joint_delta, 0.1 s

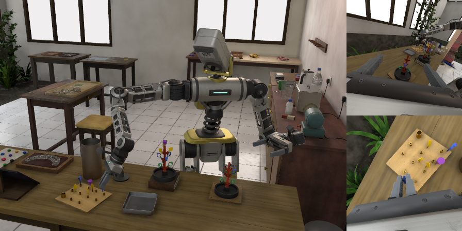R joints 87 81 -117 92 -127 64 -77, 389 -592 885, 13 -51 -85, -97 -26 1, 10. L joints -4 18 13 116 -80 80 -64, 380 145 1017, 29 -95 -9, -96 -30 0, 110. Torso joints 463. Base. Camera 1675 -481 1649, -93 14 -33, 14 99 2

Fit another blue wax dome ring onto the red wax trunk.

R512479522556529572490498 B500500500
